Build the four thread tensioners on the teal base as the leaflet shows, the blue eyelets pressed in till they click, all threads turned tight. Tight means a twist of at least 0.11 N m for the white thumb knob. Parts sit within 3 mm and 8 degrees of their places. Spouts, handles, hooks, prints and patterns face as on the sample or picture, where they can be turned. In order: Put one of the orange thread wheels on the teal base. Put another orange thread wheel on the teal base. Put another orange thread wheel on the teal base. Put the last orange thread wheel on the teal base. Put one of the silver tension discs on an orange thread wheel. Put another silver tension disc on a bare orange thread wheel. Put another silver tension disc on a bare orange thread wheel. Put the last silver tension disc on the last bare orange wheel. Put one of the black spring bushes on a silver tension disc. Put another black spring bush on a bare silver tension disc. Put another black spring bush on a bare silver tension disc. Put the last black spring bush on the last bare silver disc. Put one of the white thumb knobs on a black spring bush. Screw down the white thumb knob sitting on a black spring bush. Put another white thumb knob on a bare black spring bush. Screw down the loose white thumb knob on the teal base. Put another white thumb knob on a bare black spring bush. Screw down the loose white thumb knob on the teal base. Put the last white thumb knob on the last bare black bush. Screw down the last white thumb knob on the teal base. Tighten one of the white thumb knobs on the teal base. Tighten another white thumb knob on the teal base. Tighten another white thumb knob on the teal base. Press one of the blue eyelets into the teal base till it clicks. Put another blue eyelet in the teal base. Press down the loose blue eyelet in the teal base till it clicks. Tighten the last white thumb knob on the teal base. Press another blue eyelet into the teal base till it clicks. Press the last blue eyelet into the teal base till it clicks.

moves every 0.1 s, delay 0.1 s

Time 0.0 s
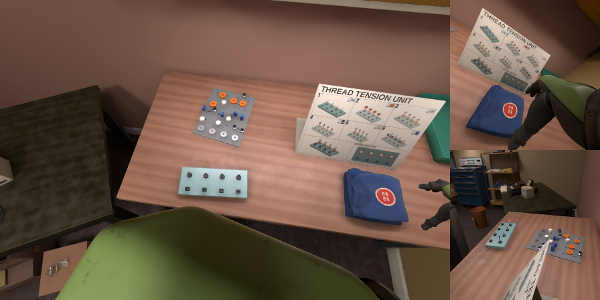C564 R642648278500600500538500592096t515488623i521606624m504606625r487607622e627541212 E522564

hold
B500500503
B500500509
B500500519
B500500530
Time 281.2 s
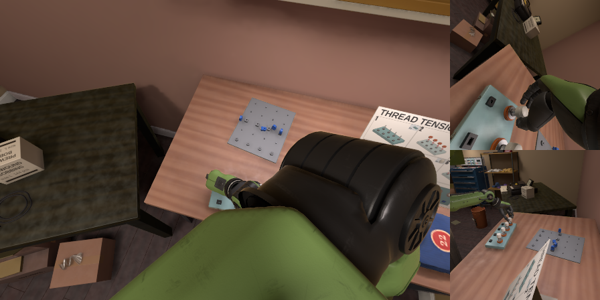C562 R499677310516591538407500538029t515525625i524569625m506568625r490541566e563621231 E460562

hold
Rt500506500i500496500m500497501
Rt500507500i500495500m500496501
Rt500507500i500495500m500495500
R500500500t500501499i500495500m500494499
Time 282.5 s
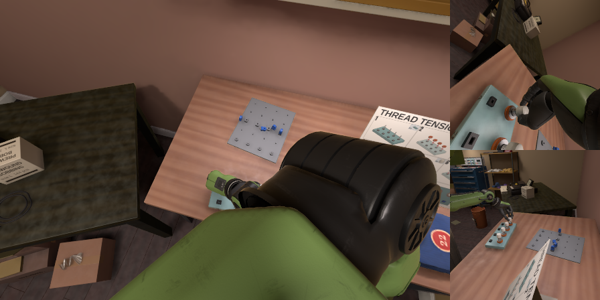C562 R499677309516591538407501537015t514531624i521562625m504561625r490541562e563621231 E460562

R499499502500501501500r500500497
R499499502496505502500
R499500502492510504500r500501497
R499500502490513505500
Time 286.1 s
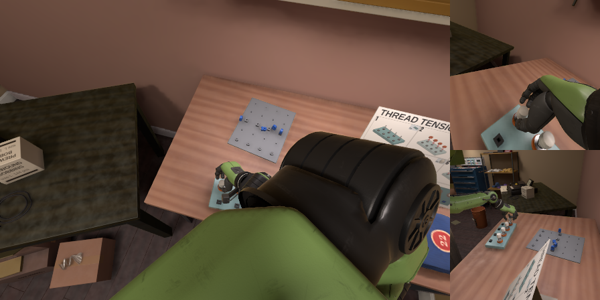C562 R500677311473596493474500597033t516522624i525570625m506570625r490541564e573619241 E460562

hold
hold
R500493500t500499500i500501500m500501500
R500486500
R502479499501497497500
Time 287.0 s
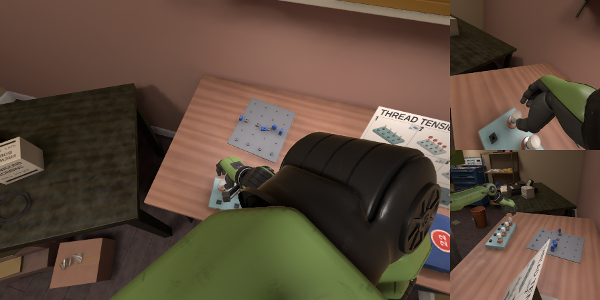C562 R502667310482598493466500594033t515523624i524571625m506571625r490541566e576618243 E460562

R506499497505487490500
R506500497505486491500
R506501497506486491500
R506501497506486492500
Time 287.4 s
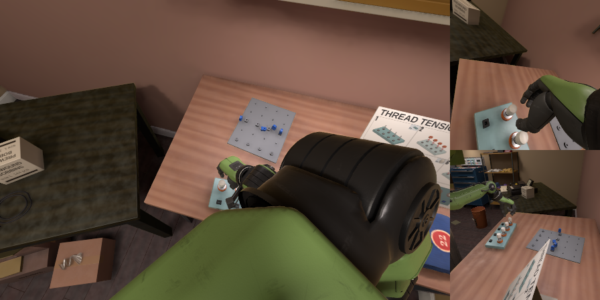C562 R506667309500600500445500583033t515523624i524571625m506571625r490541566e577617243 E460562

R506501497506486492500
R506502497507485492500
R506503497507485493500
R507503496507486494500
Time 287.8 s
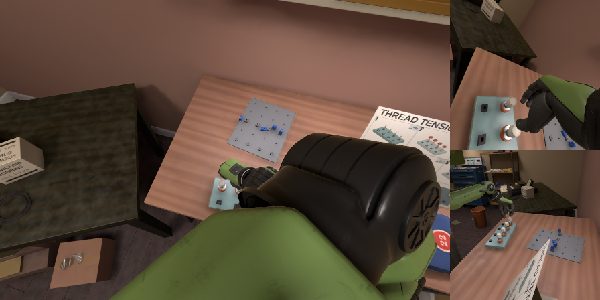C562 R509667308510599511428500569033t515523624i524571625m506571625r490541566e579615241 E460562

R507503496507486494500
R507504496508486494500
R507505496508485495500
R507507496509486496500
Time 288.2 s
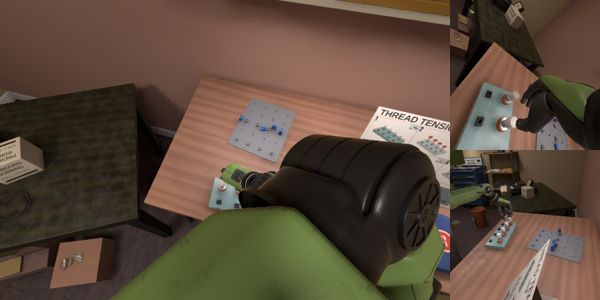C562 R512669307515596525415500552033t515523624i524571625m506571625r490541566e583611239 E460562

R507509496509486496500
R507512497508488496500
R506515497507491497500
R504514498505494499500
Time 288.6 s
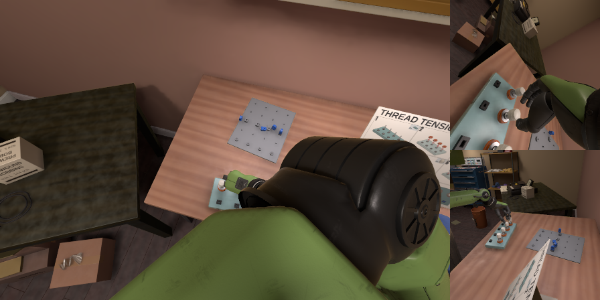C562 R515673307515591540406500534033t515523624i524571625m506571625r490541566e585608236 E460562

R502511499
R500506500
hold
R500500500
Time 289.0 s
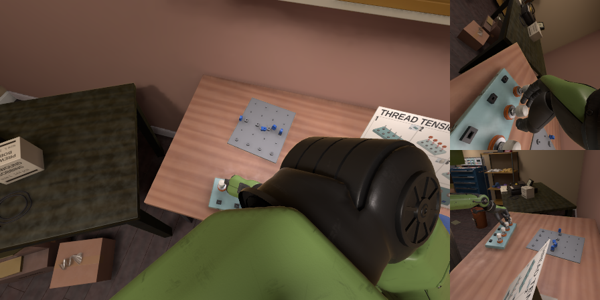C562 R516677306514589543405499531033t515523624i524571625m506571625r490541566e585608235 E460562

hold
Rt500504500i500497500m500496500
Ri500496500
Rt500504500m500495500
Rt500504500i500496500m500495500
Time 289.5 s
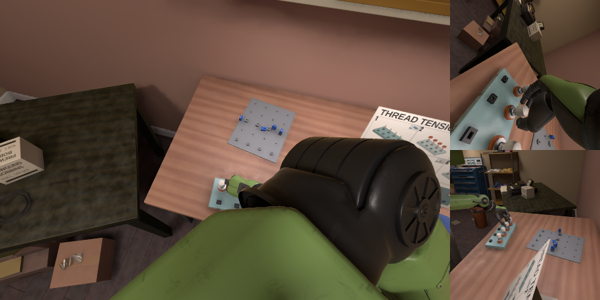C562 R516677306514589543405499531028t515525624i524568625m506568625r490541566e585608235 E460562

Ri500496500m500495500
Rt500503500i500496500m500495500
Rt500504500i500501500m500501500
R500500500500500499500t501507498i499497499m500496498
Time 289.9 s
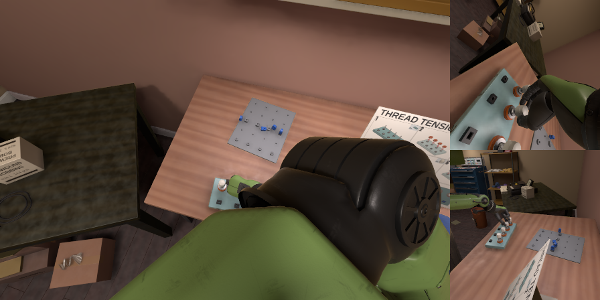C562 R516677306514589543405499531020t515529624i524565625m506564626r490541566e585608235 E460562

Rt502523492i498488497m499488495r500500497
Rt504536483i497480493m499480491
Rt505539479i497478491m499479489r500500497
Rt505540479i497478491m499479489r500500497
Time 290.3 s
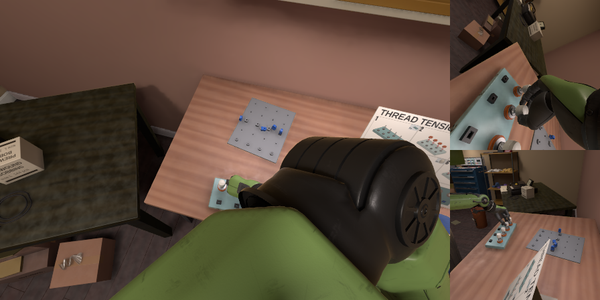C562 R516677306514589543405500531016t515532624i524563625m507562625r490541563e585608235 E460562

hold
Rr500500497
R500500499499501500500r500501497
R500500499496505502500
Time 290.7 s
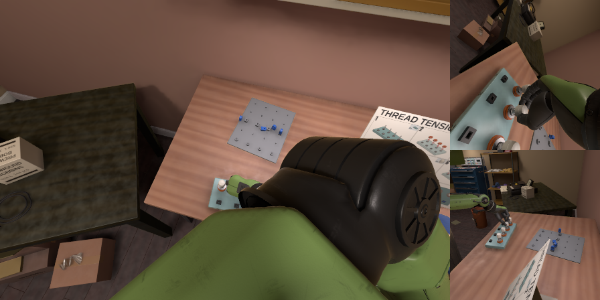C562 R515677307514589543405500532016t516531624i525562625m510562625r490541559e584609236 E460562

R500500500492510503500i495480492r500501497
R500500501490513504500
R500500501490514505500
R501500501491514505500t507541478i497480492r500501499
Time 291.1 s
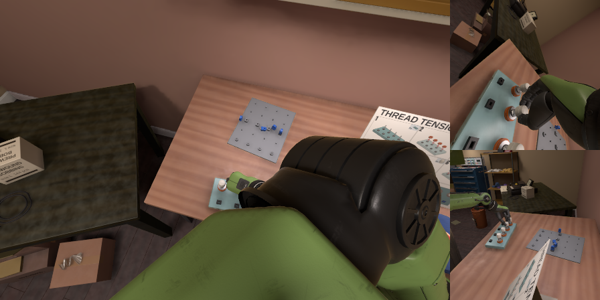C562 R516677307515594530411500545016t513531624i523562625m510562625r490542557e584610238 E460562

R501500502491514505500
R501500502491514505500
R502500502492514506500t511541478i496482492m495477489
R502500502492514506500
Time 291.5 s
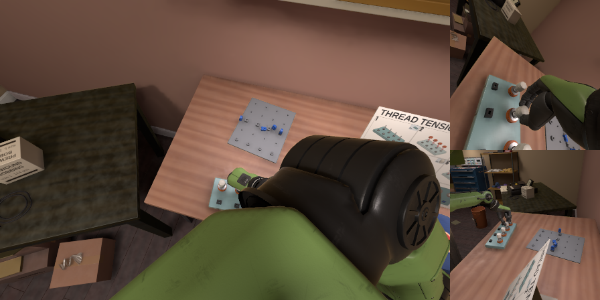C562 R516677307511598514424499565015t510532623i524561625m509563624r490543556e585611241 E460562

R502500502492515507500t514540478
R502500503493515507500t516539479i497480492m501480490
R502500503493514508500
R502500502494514508500
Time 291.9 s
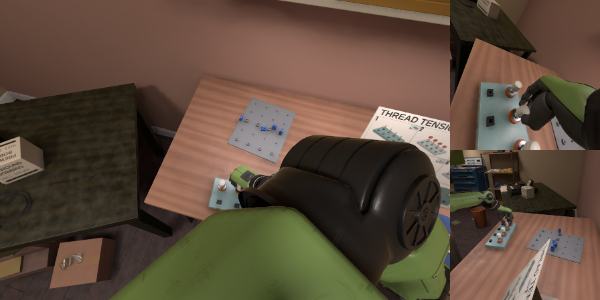C562 R516677307502600502440500580013t509533623i527561625m509563625r490543556e587610244 E460562

R501500500494514509500t516539479m496477488
R501501499494514510500
R502501499494514510500t518539479
R502501500494513511500
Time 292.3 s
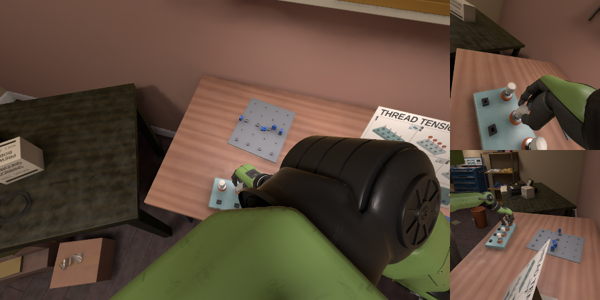C562 R516677307487599494457500590011t507535622i527561625m505562625r490543556e591607247 E460562

R502501501495511511500t521537479i493479490m500478489
R500501500497507507500
hold
hold
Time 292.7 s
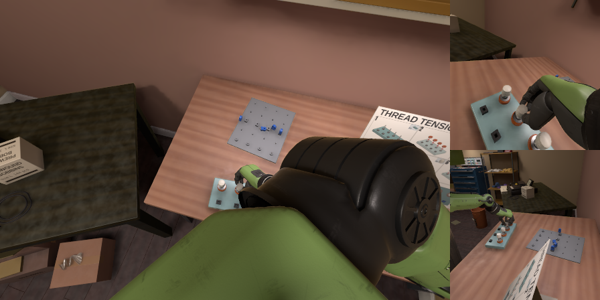C562 R516677307476597492466500594011t508536622i521564625m506561625r490543556e593605248 E460562

Rt521536479
Rt517528487i500481493m500484492
Rt507510497i500493498m500495498
Rt500499500i499501500m500501500
Rt499498500i498502500m499502500
Rt501498500i499503500m500504500
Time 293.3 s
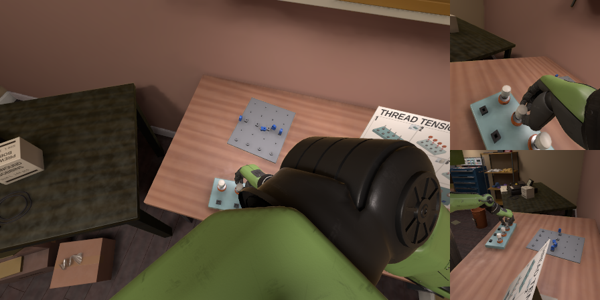C562 R516677307476597491467500594015t506533622i521565626m506562625r490543556e593605248 E460562

R499500499t502497500i499504500m500504500
Rt506490501i501508500m500509500r500498504
Rt509489502i502505500r500497506
Rt507492502i502501500m501504500r500498508
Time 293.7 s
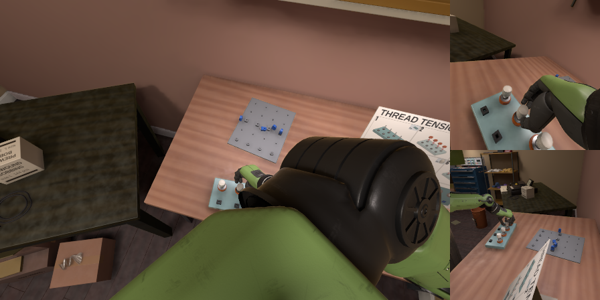C562 R516677307476597491467500594032t512525623i522572626m506570625r490541559e593605248 E460562

Rt503498501i502498500
Rr500500504
hold
hold
R500494500500499500500
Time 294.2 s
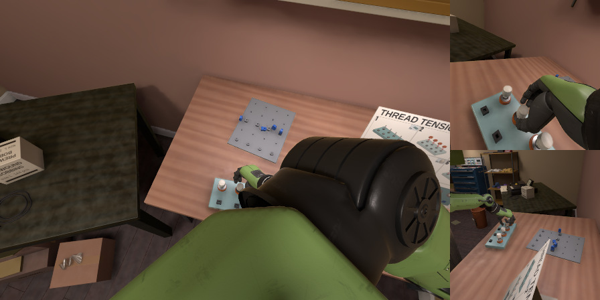C562 R516677307476597491467500594033t515522624i524571626m507571625r490540566e593605248 E460562

R500487500500498500500
R502479500501495498500
R504476499502491495500
R505482498504489492500
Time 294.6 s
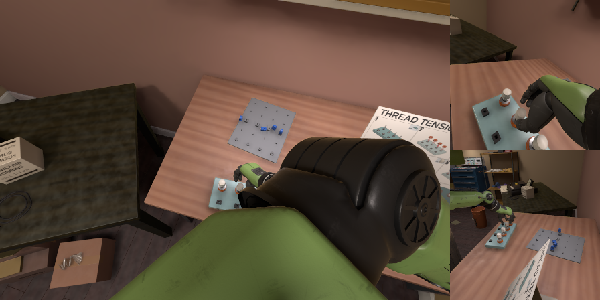C562 R517672307477597491463500593033t515523624i524571626m507571625r490540566e597602252 E460562

R505491498505488491500
R506496497506487490500
R506499497506486491500
R506500498506486492500
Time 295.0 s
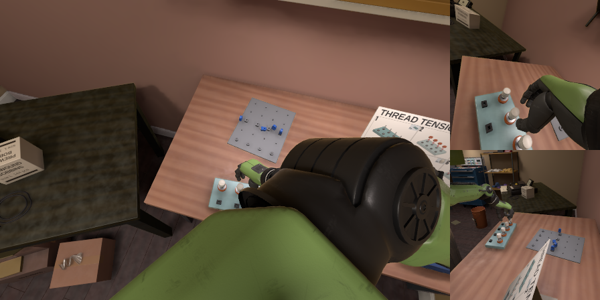C562 R520667306494600496445500583033t515523624i524571626m507571625r490540566e601597257 E460562

R506500498506486493500
R505501498506486494500
R505501497506486494500
R505501497506485494500
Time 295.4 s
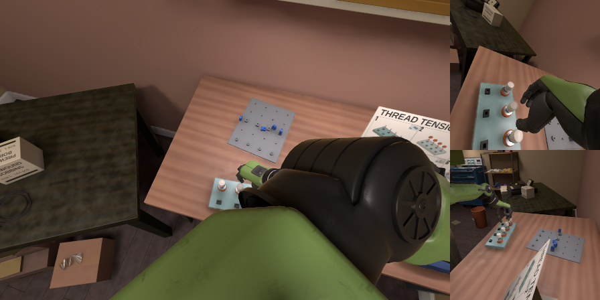C562 R523667305504600505428500569033t515523624i524571626m507571625r490540566e602595257 E460562

R505501497506485495500
R505502498506485496500
R505502498506485496500
R505502497506485497500
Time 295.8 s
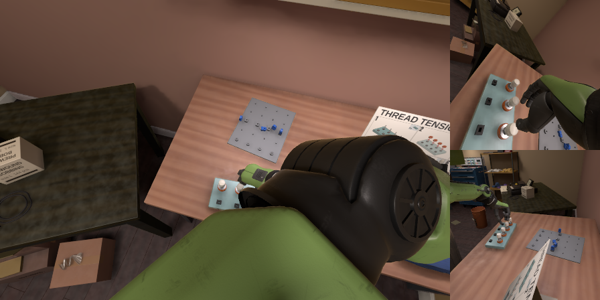C562 R525667305509599514416500553033t515523624i524571626m507571625r490540566e604592259 E460562

R505502497506484497500
R506503497506484497500
R505503498506485498500
R505504498506485499500
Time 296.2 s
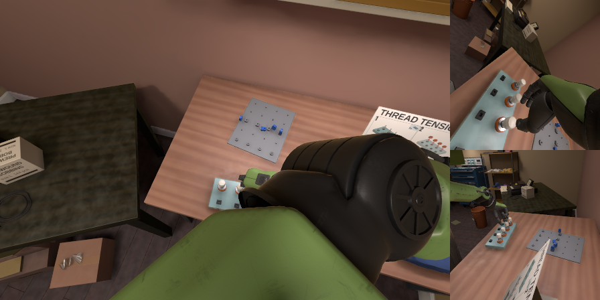C562 R528669304508596527404500529033t515523624i524571626m507571625r490540566e607587262 E460562

R506504498507484499500
R506506497508485499500
R507508497509487499500
R507513497509492499500
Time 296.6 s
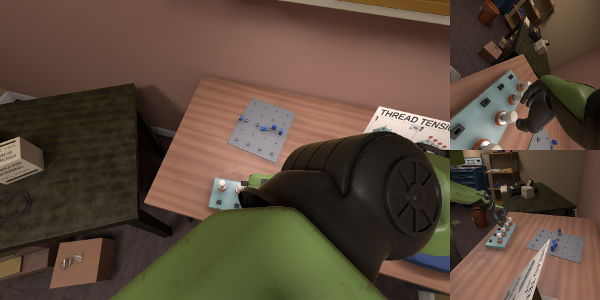C562 R530670304503593538400500509033t515523624i524571626m507571625r490540566e609584263 E460562

R506517497508498500500
R503514498505502500500
R501508499502503500500
R500503500500502500500
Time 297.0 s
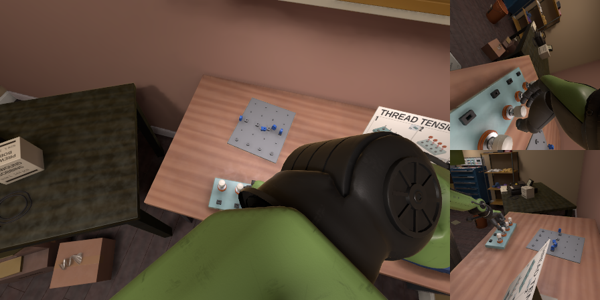C562 R532677303502588548400500504033t515523624i524571626m507571625r490540566e605589253 E460562

hold
hold
R500500500
Rt500503500i500495500m500496500
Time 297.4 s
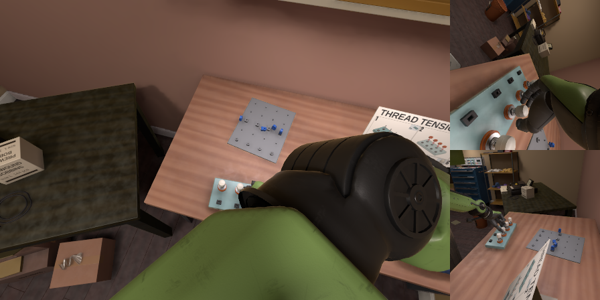C562 R532677303502588548400500505033t515523624i524571626m507571625r490540566e605589252 E460562

Rt500504500i500494500
Rt500504500i500494500m500495500
Rt500504500i500494500m500495500
Rt500503500i500499499m500495500
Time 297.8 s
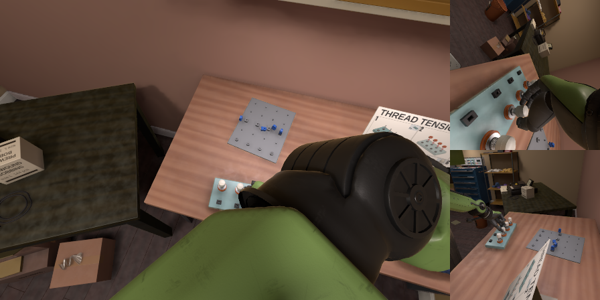C562 R532677303502588548400500505024t515526624i524565626m507566625r490540566e605589252 E460562

Rt500503500i500500499m500495500
Rt500504500m499500500
Rt501514496i498490498m499493497r500500499
Rt503529488i497482495m499485493r500500497
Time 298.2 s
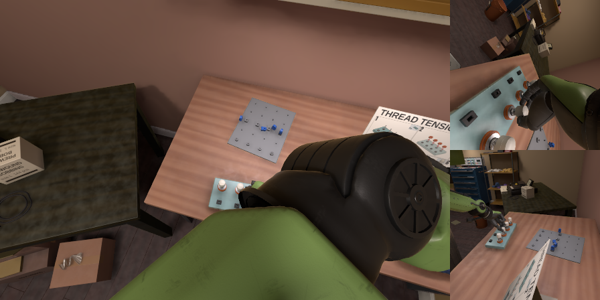C562 R532677303502588548400500505020t515529624i524565625m506564626r490540566e605589252 E460562

Rt506540479i496477491m499479489
Rt505536482i497479491m499482490r500500497
Rt504528488i498482493m501486493r500500497
Rt505530487i498480493m502486493
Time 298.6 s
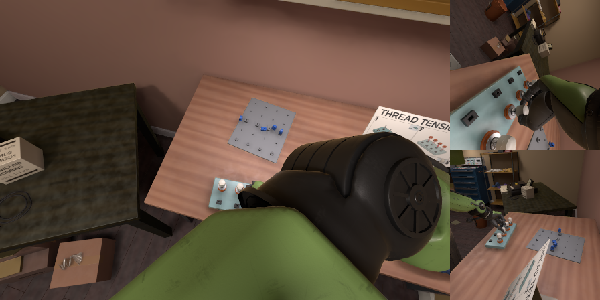C562 R532677303502588548400500505015t514532623i523564625m503561624r490540563e605589253 E460562

Ri497481493r500500497
R500500499499501500500t504531486r500501497
R499500500496506500500
R499500501492512501500t504532485i497480492m500484492r500501498
